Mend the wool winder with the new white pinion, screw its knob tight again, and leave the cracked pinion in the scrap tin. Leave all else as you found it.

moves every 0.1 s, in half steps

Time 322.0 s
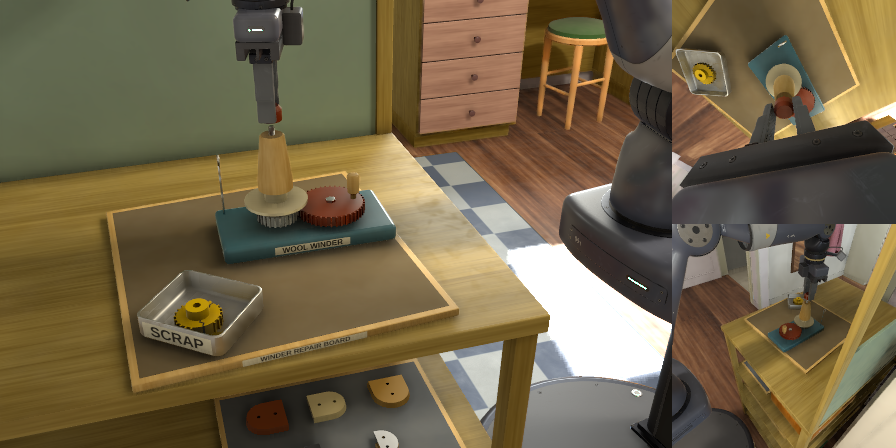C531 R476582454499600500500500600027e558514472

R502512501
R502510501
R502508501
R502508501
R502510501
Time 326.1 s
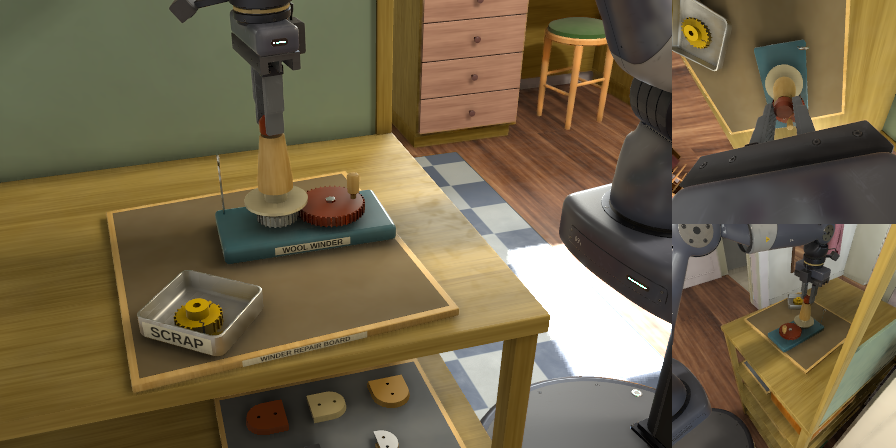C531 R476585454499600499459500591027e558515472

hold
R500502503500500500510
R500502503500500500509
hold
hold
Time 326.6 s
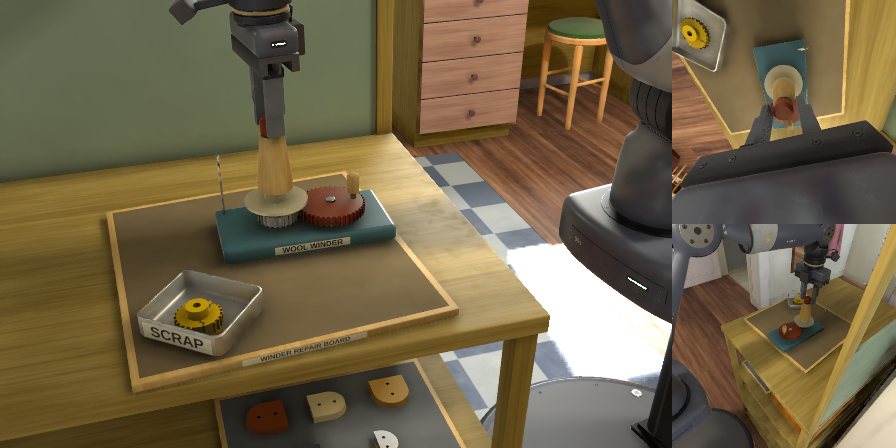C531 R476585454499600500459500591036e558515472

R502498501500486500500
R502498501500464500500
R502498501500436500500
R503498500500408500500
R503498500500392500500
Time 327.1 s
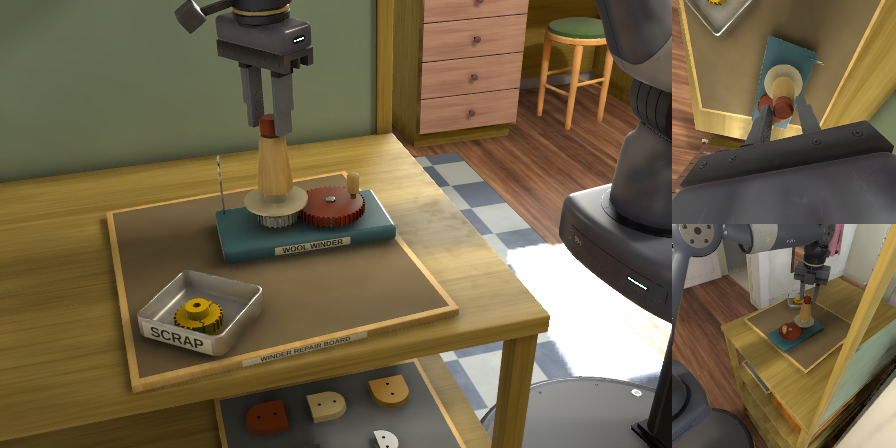C531 R476585454499600500417500556036e558515472

R502498501500390500500
R502498501500388500500
R502498501500386500500
R502498501498386499500
R502498501498388499500
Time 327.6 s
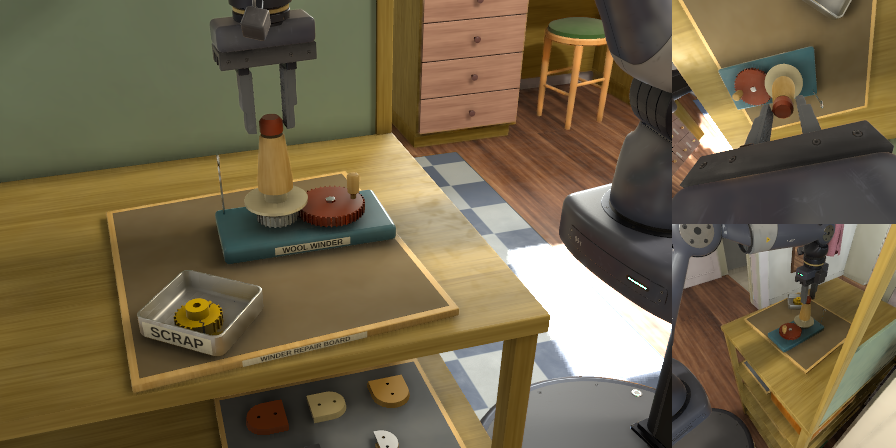C531 R476585454500600500410500456036e558515472

R502500501500390500500
R502500501500388500500
R502498501500388500500
R502498501500386500500
R502498501500388500500
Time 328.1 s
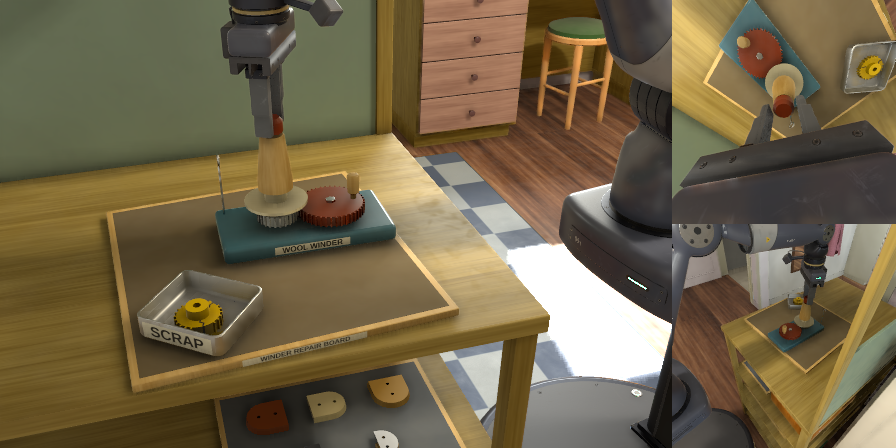C531 R476585454499600500492500400036e558515472

R502498501500388500500
R502498501498388499500
R503498503498388499500
R502498501500386500500
R502498501500388500500
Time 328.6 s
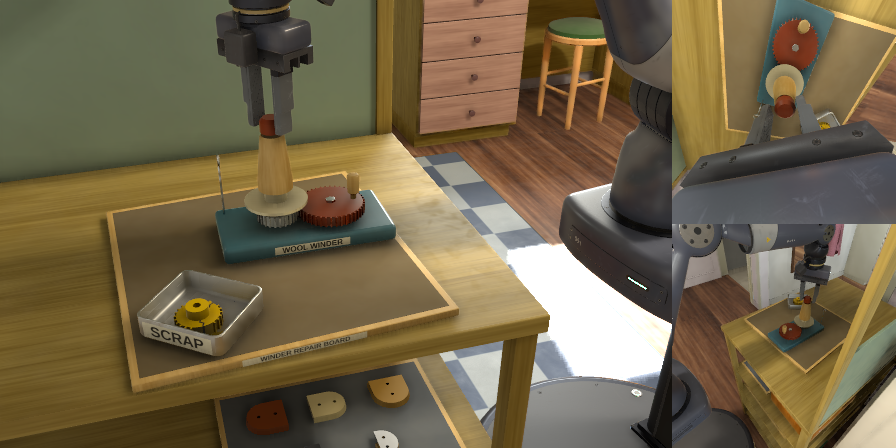C531 R476585454500600500576500435036e558515472

R503498500500388500500
R502500501500388500500
R502498501500388500500
R502498501500388500500
R502498501500388500500
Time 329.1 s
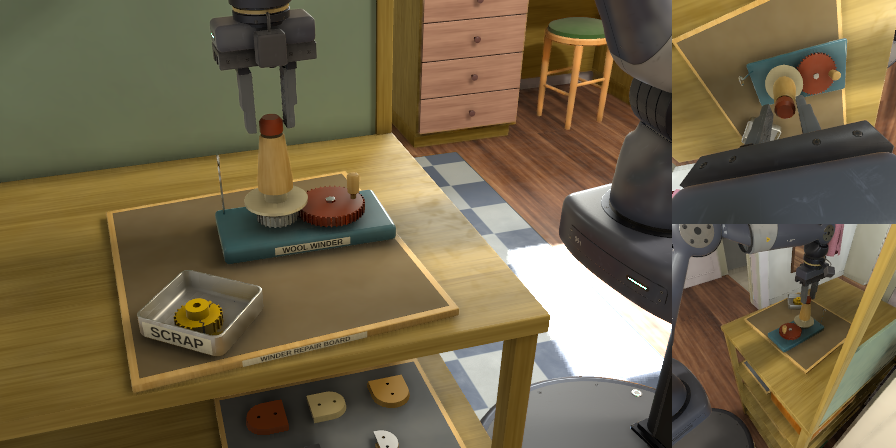C531 R476585454500600500590500543036e558515472

R502498501500388500500
R502498501498388499500
R503498500498388499500
R502500501499400502500
R502500501499418502500
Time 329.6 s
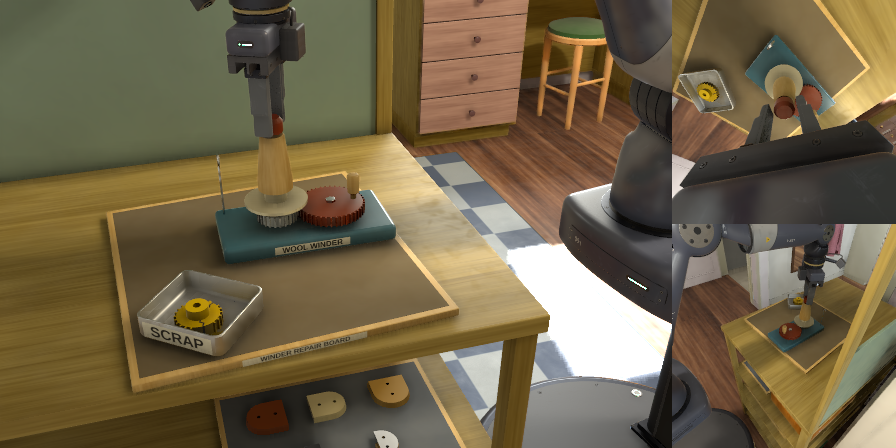C531 R476585454499600500515500599036e558515472

R503498503500448500500
R502498501500478500500
hold
hold
R502498501500500500464
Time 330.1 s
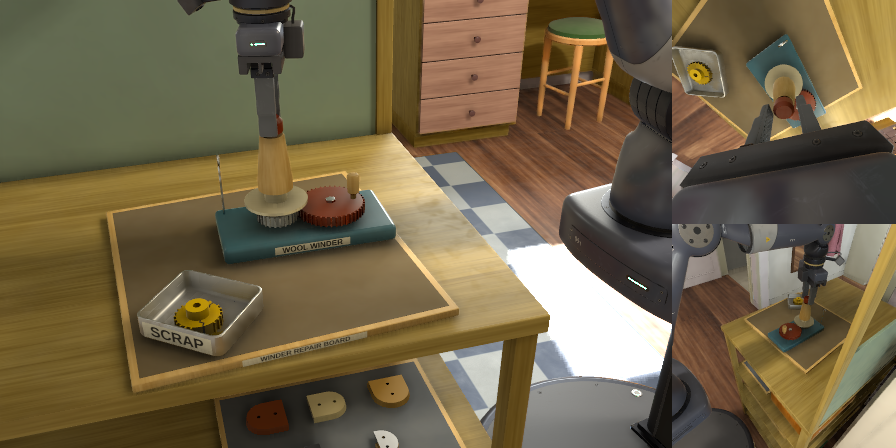C531 R476585454499600500498500600036e558515472

hold
hold
hold
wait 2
R503500503500526500500
R503500503500554500500
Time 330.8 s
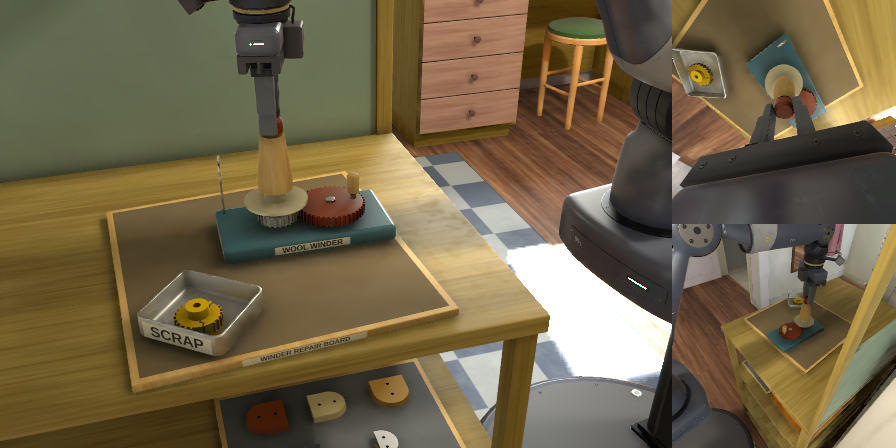C531 R476585454499600500505500600027e558514472

R503500503500580500500
R502500501500600500500
R502500501500610500500
R502500501500612500500
R502500501500612500500
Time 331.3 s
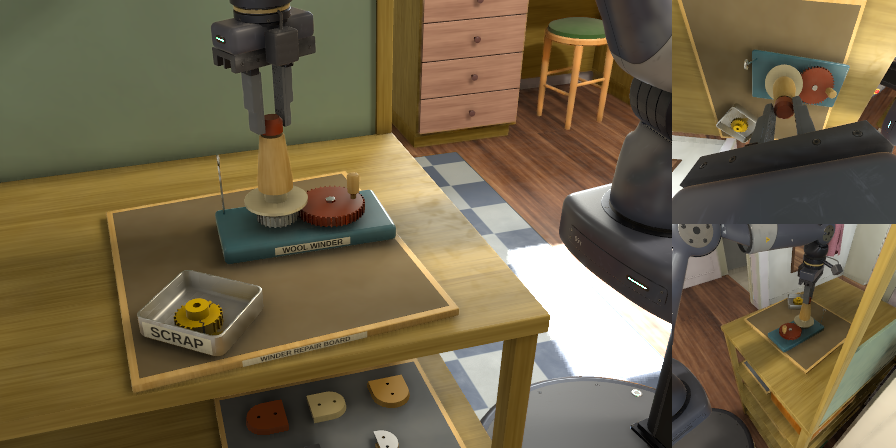C531 R476585454499600499582501557027e558514473

R502500501500612500500
R502500501500614500500
R500500500500614500500
R500500500500612500500
R500500500500612500500
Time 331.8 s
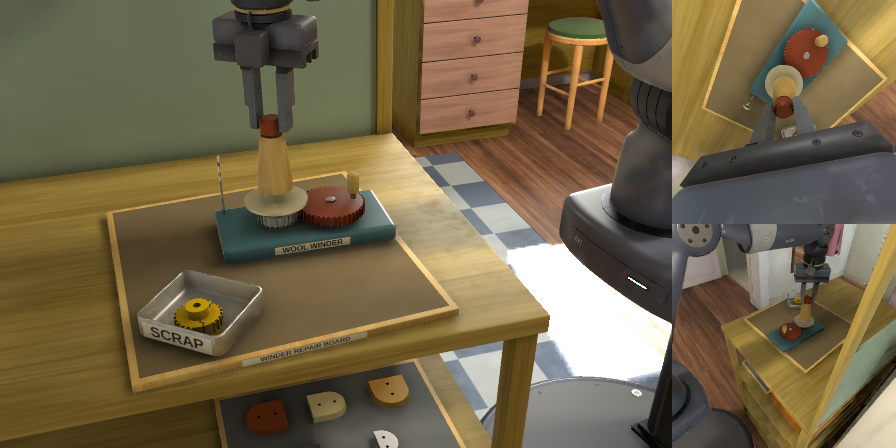C531 R476585454499600499595501468027e558514473

R500500500500612500500
R499500502500612500500
R499500502500612500500
R499500502500612500500
R499500502500612500500
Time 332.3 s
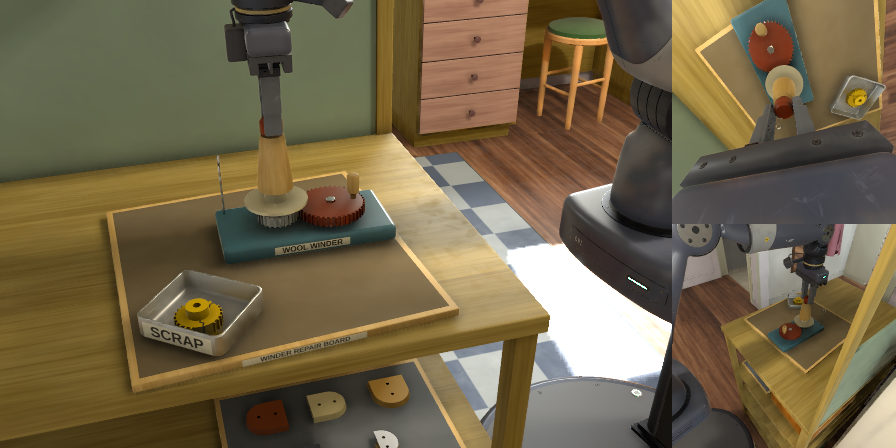C531 R476585454499600500509500400027e558514472

R499500502500612500500
R499500502500612500500
R497500503500614500500
R497500503502612501500
R499500504502612501500
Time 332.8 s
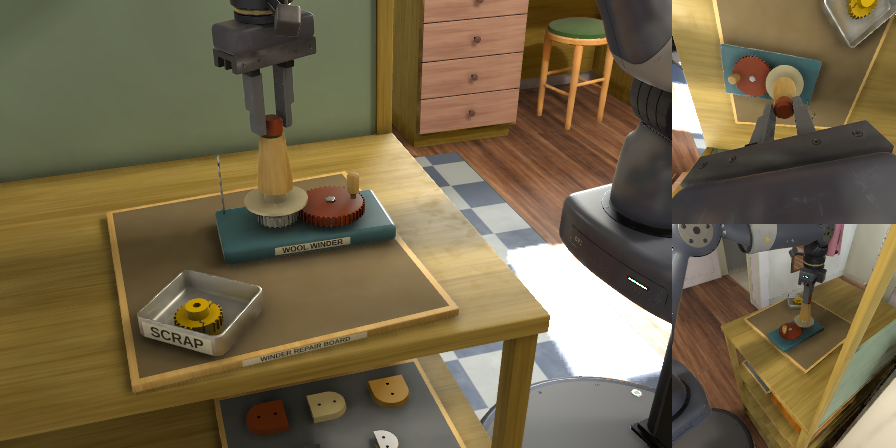C531 R476585453500600499419499442027e558515472

R499500504502614501500
R499500504502612501500
R499500504502612501500
R499500504500612500500
R502500504500612500500
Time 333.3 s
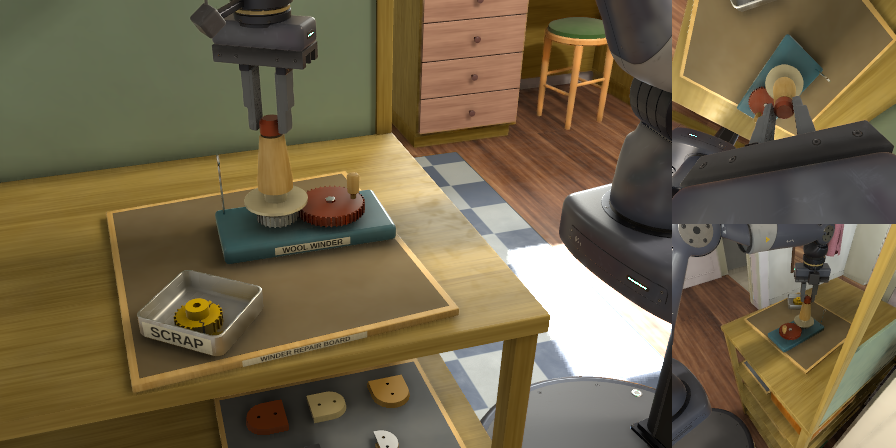C531 R476585453499600499409500541027e558514472

R502500504503610500500
R502500504501592498500
R502500504500568500500
R502500504500538500500
hold
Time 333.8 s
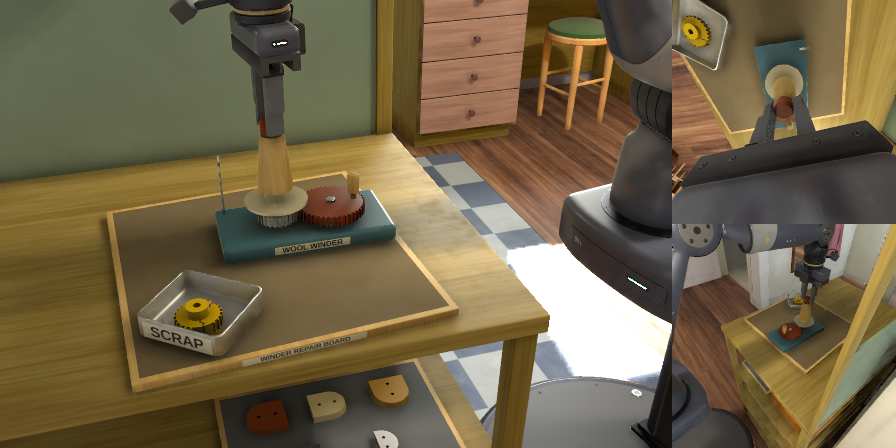C531 R476585454499600499458500591027e558515472

hold
R502500504500500500510
R502500504500500500509
R502498501
hold
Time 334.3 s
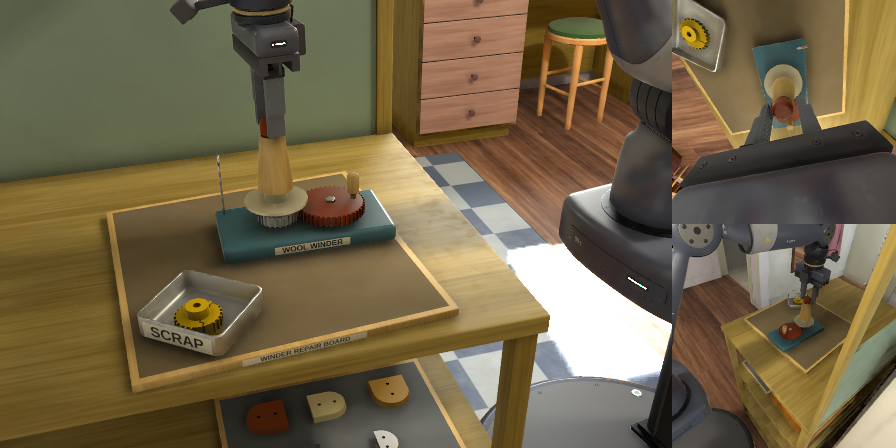C531 R476586454499600499460500592036e558515473

R503498500500494500500
R502498501500474500500
R502498501500448500500
R502498501500420500500
R502500501500400500500
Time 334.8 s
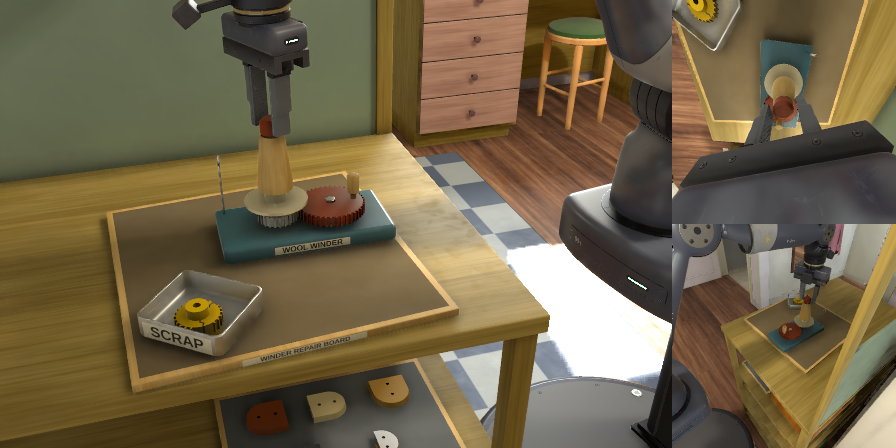C531 R476585454500600500437500578036e558515472

R502500501500390500500
R502498501500388500500
R502498501500388500500
R502498501500388500500
R502498501498386499500
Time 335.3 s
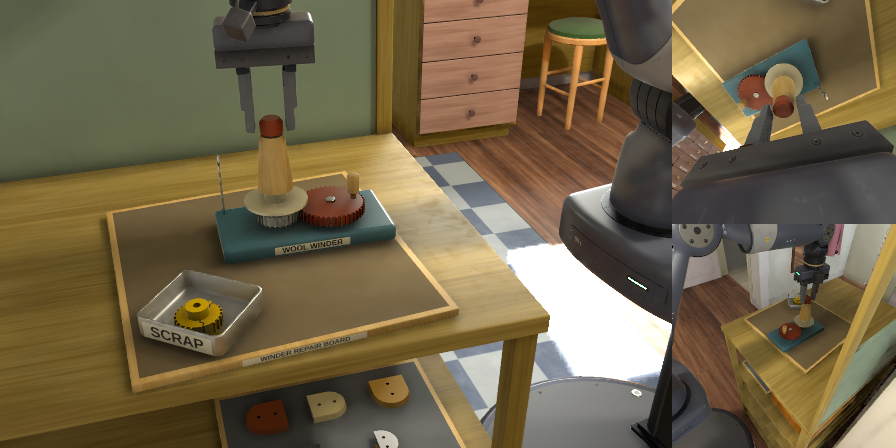C531 R476585454499600500403499476036e558515472

R502498501498388499500
R502500501500386500500
R503500500500388500500
R503498500500388500500
R502498501498388499500
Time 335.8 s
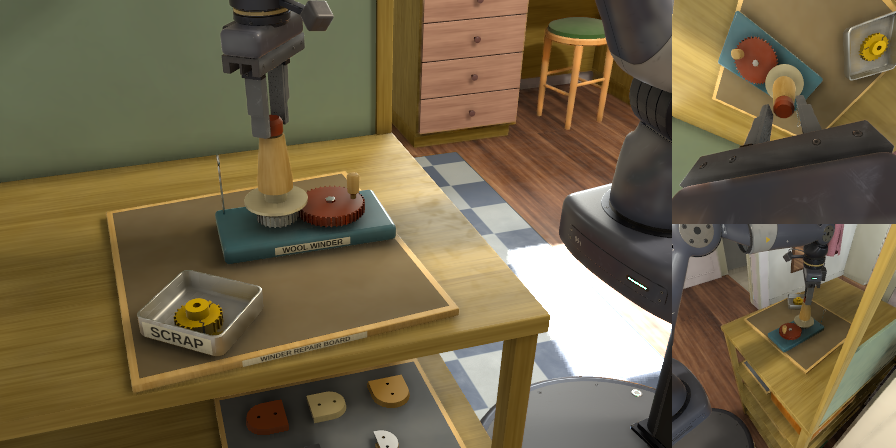C531 R476585454500600500462500408036e558515472

R502498501498388499500
R502498501500388500500
R502498501499388502500
R502498501500386500500
R502500501500386500500
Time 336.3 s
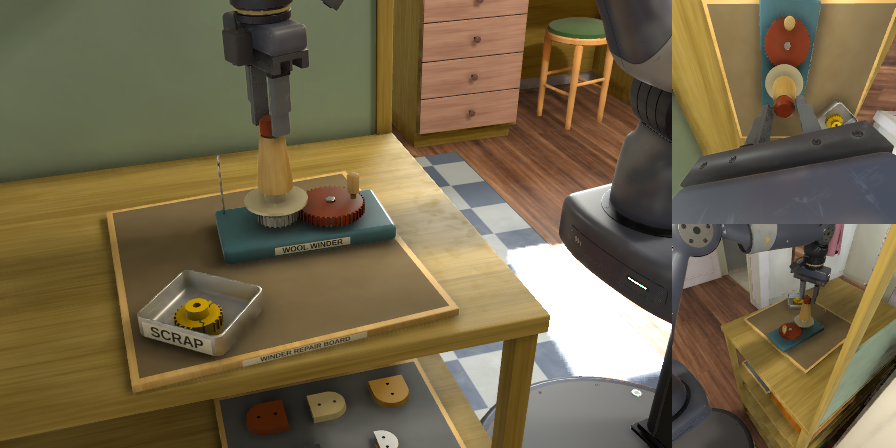C531 R476585454499600500569500427036e558515472

R502500501500388500500
R502498501500388500500
R502498501500388500500
R502498501500388500500
R502498501500388500500
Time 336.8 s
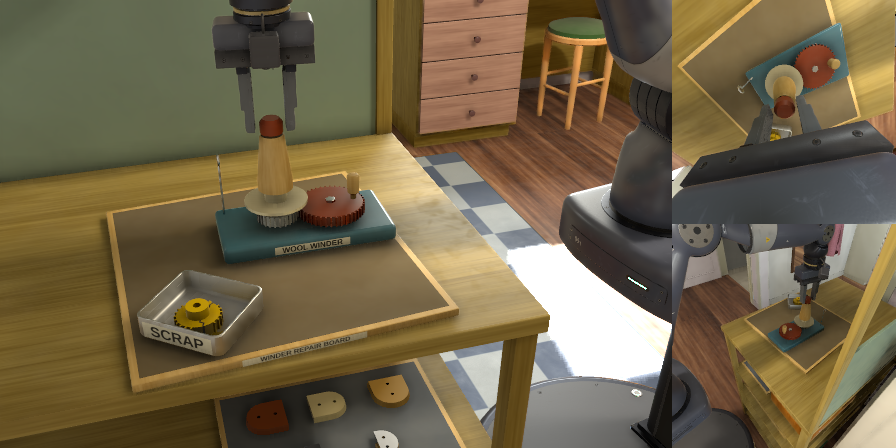C531 R476585454499600500597501523036e558515472

R502498501500388500500
R502498501500388500500
R502500501500388500500
R502500501498392499500
R502498501498408499500
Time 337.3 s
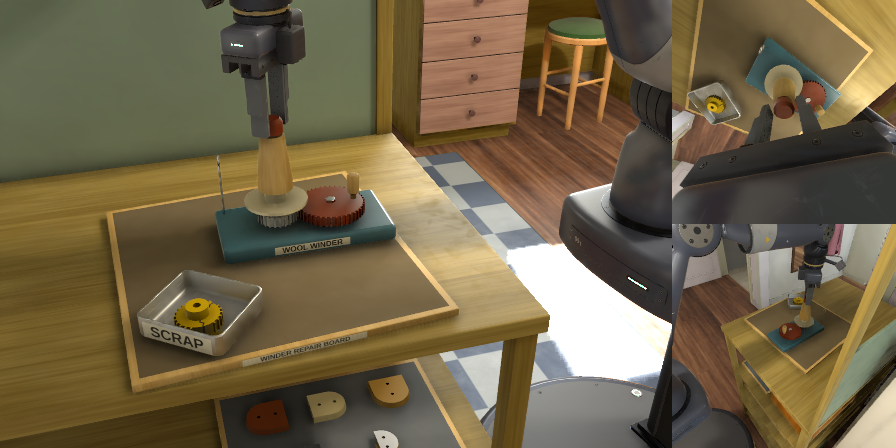C531 R476585454500600500530500595036e558515472

R502498501500432500500
R502498501500464500500
R502498501500488500500
hold
R503498500499500502464
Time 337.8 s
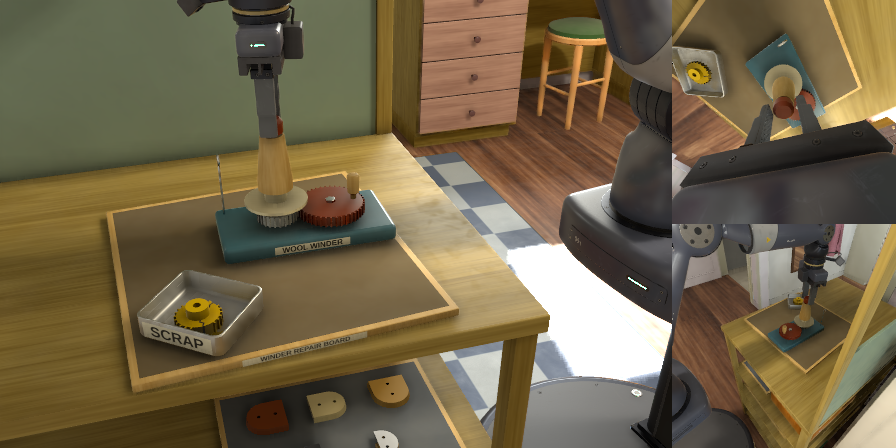C531 R476585454500600500498500600036e558515472

hold
hold
hold
hold
hold
R502500501500526500500
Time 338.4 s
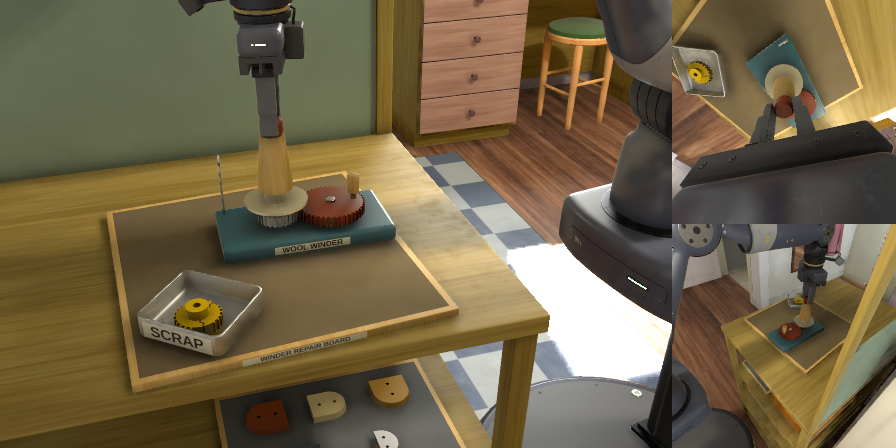C531 R476585454499600499498501600027e558514472

R502500501500554500500
R502500501500582500500
R502500501500600500500
R502500501500610500500
R502500501500612500500
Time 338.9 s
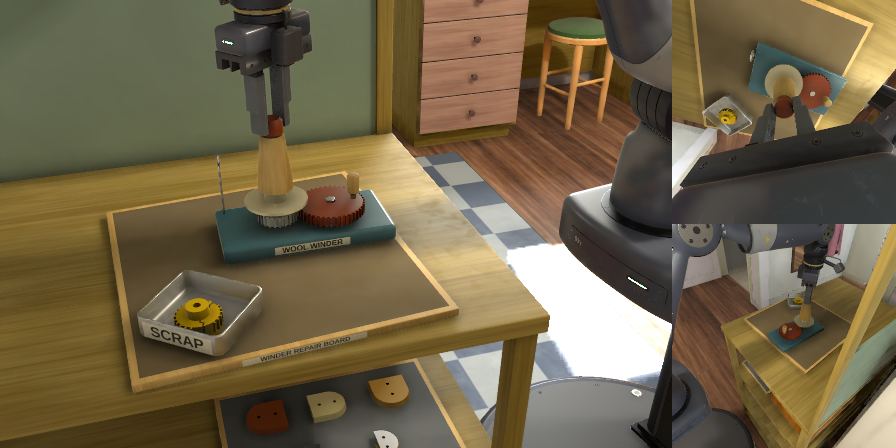C531 R476585454499600499560501580027e558514473

R502500501500612500500
R502500501500612500500
R502500501500612500500
R502500501500612500500
R502500501500614500500
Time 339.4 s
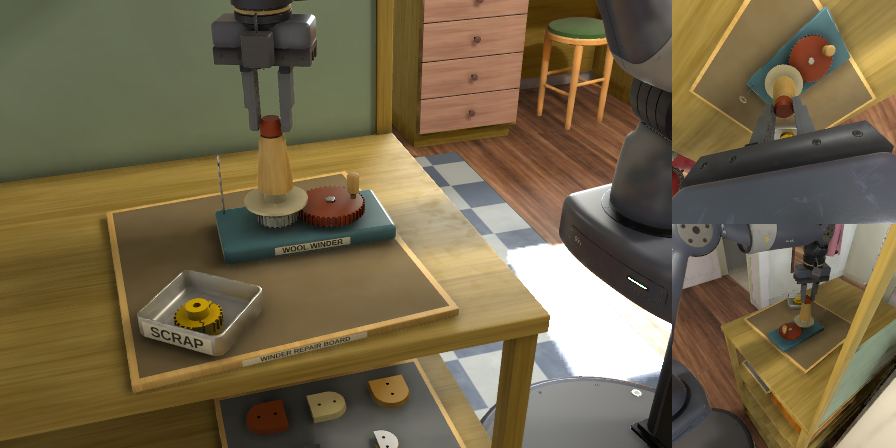C531 R476585454499600499597501478027e558514473

R500500500500612500500
R499500502500612500500
R499500502500612500500
R499500502500614500500
R499500502500614500500
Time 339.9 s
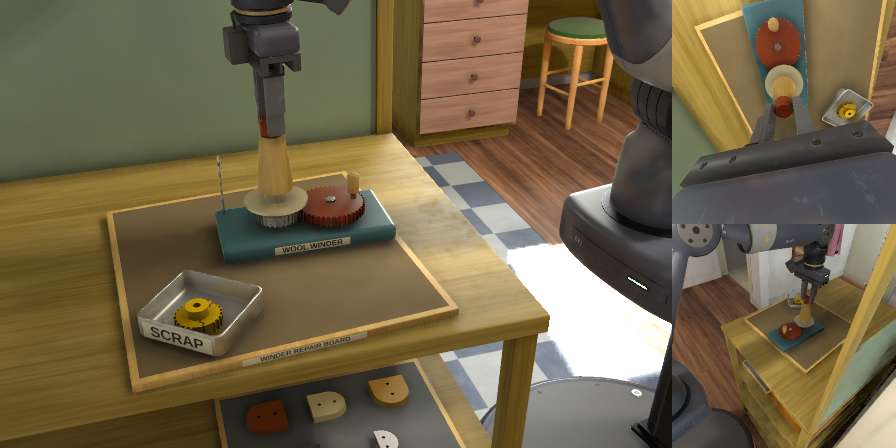C531 R476585454499600500529500404027e558514472

R499500502500612500500
R499500502500610500500
R499500502500612500500
R500500503500612500500
R500500503502614501500
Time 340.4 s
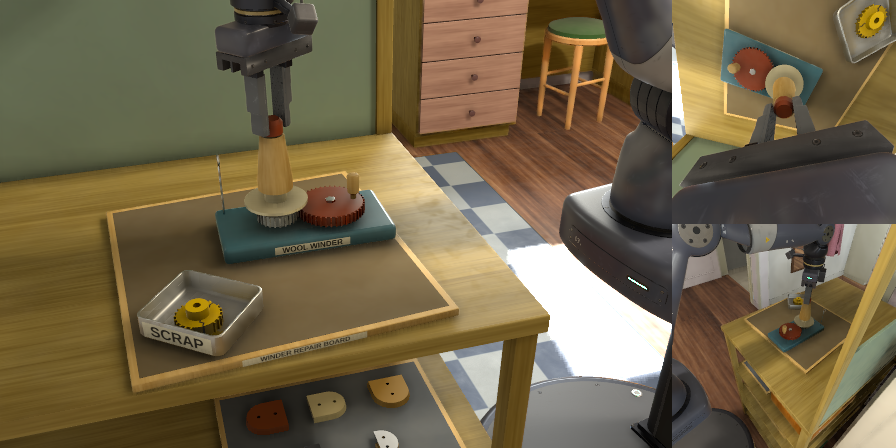C531 R476585454499600499432499427027e558514472

R500500503500612500500
R500500503500612500500
R500500503500612500500
R500500503501612498500
R500500503501614498500
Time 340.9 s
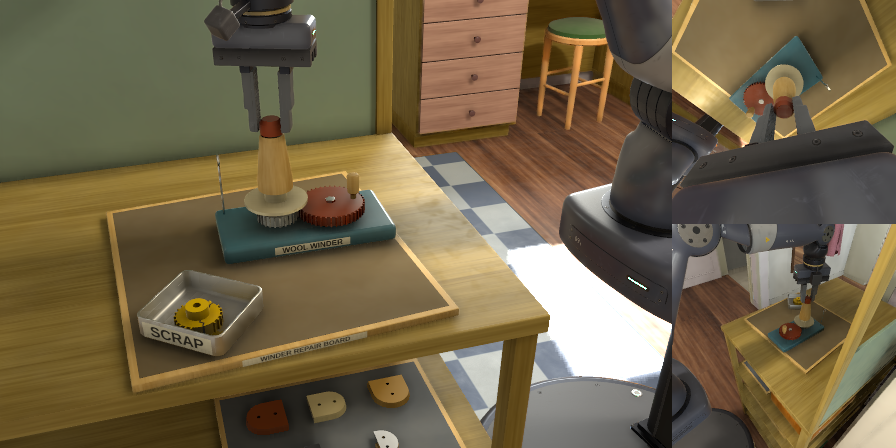C531 R476585454499600499402499521027e558514472

R500500503500614500500
R500500503500610500500
R500500503500592500500
R500500503500568500500
R500500503500536500500
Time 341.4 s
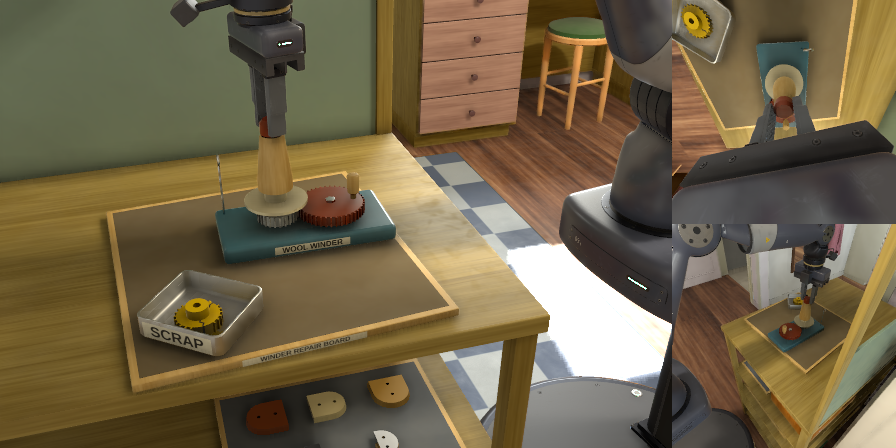C531 R476586454499600499450500587027e558514472

R500500503500512500500
R500500503500502500500
hold
R500500503500500500510
R500500503500498500509
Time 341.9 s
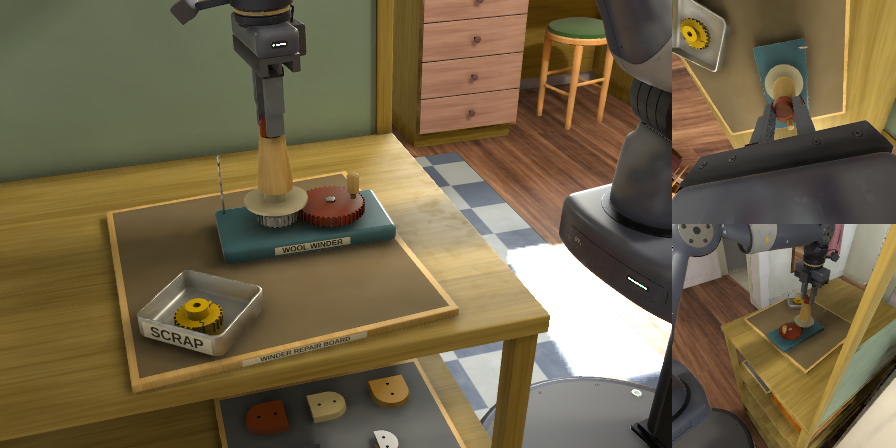C531 R476586454499600500460500592028e558515472

hold
hold
R503498500500496500500
R503498500500476500500
R502498501500448500500
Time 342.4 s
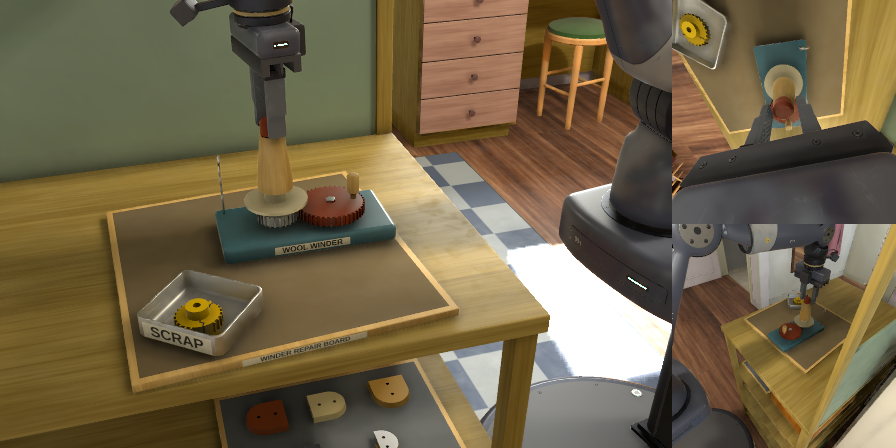C531 R476586454499600500453500588036e558515472

R502498501500420500500
R502498501500400500500
R502498501500390500500
R502498501500388500500
R502498501500388500500
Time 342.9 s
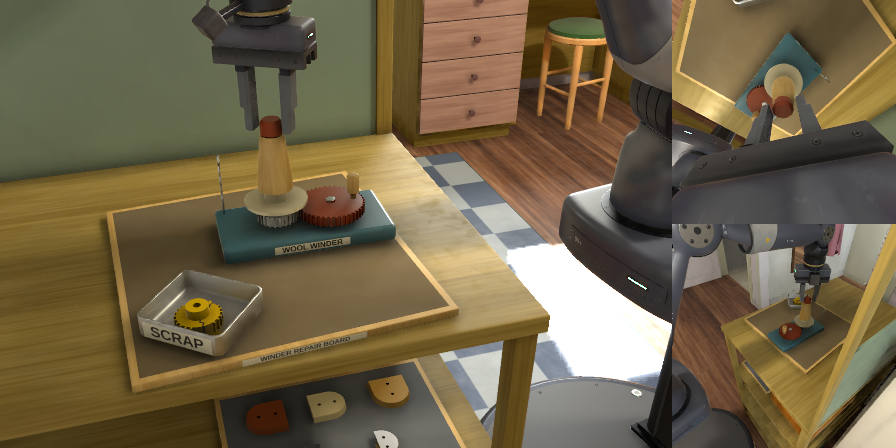C531 R476586454499600500402499518036e558515472

R503498500498388499500
R502498501498388499500
R502500501500388500500
R502500501500386500500
R502498501500388500500
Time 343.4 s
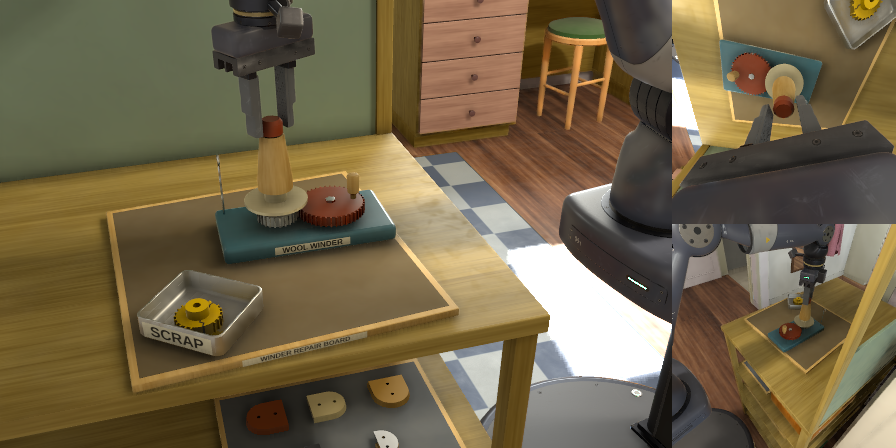C531 R476586454499600500435500424036e558515472

R502498501500388500500
R502498501500388500500
R502498501498388499500
R502498501498388499500
R502500501500386500500
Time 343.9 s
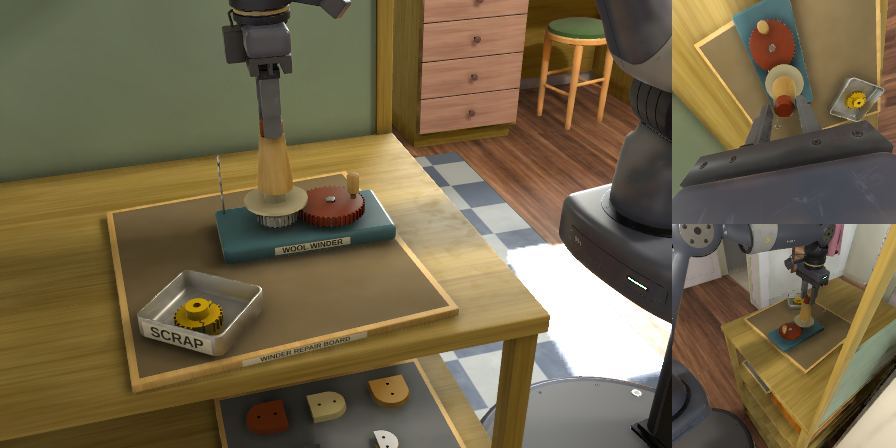C531 R476586454500600500533500406036e558515472

R502500501500388500500
R502498501500388500500
R502498501500386500500
R503498500500388500500
R503498500500388500500
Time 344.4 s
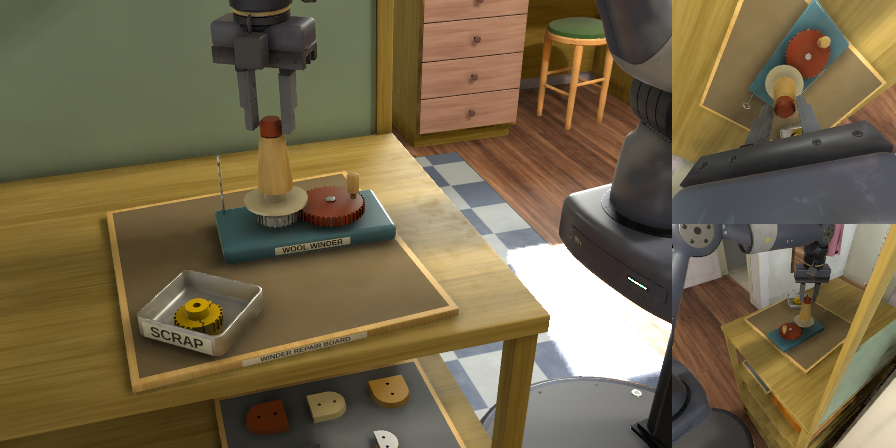C531 R476586454500600500596500471036e558515472

R502498501500388500500
R502500501500386500500
R502500501498386499500
R502498501498388499500
R502498501500390500500
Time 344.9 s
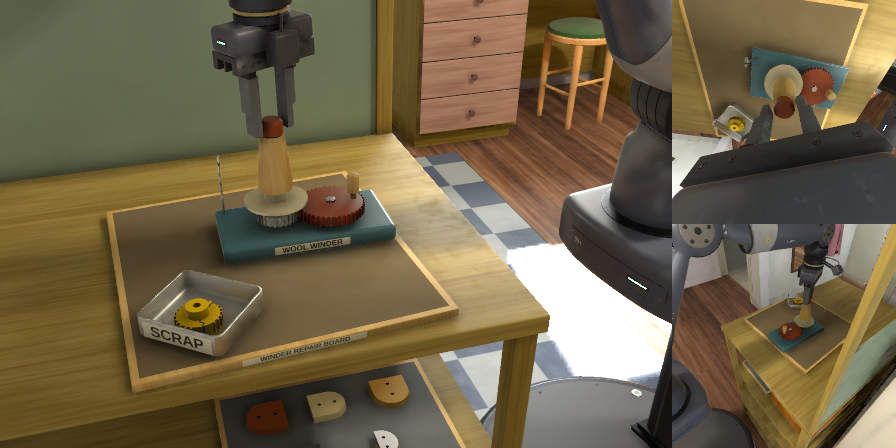C531 R476586454500600500573500569036e558515472

R502498501499392502500
R502498501499408502500
R502498501500432500500
R502500501500464500500
R502500501
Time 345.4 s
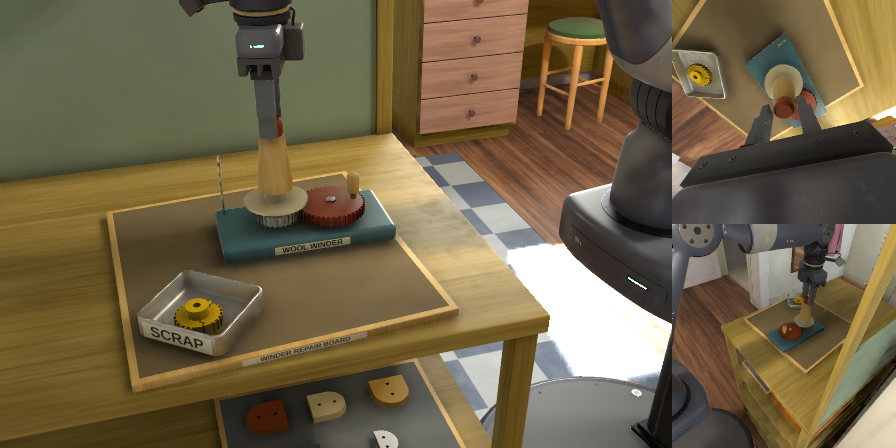C531 R476586454499600500499500600036e558515472

R502498501500498500500
R502498501500500500464
hold
hold
hold
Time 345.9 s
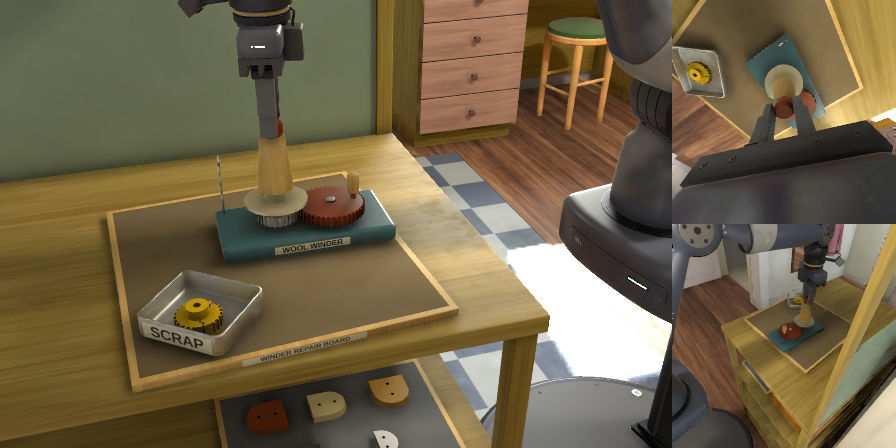C531 R476586454499600500498500600027e558515472

hold
hold
R503498503500526500500
R503498503500554500500
R503498503500582500500
R502498501500600500500
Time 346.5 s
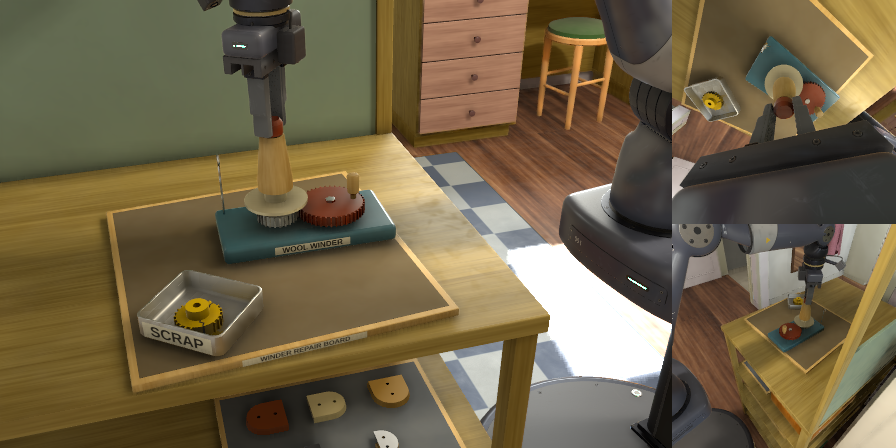C531 R476586454499600499543501590027e558515473

R502498501500608500500
R502498501500612500500
R502498501500614500500
R502498501500612500500
R502498501500612500500
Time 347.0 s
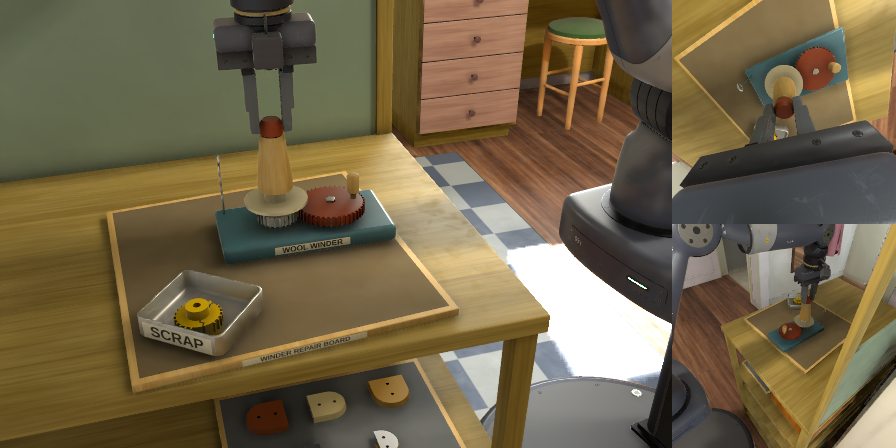C531 R476586454499600499600501509027e558514473

R500498500500612500500
R500498500501612498500
R500498500501612498500
R500498500500612500500
R500498500500612500500
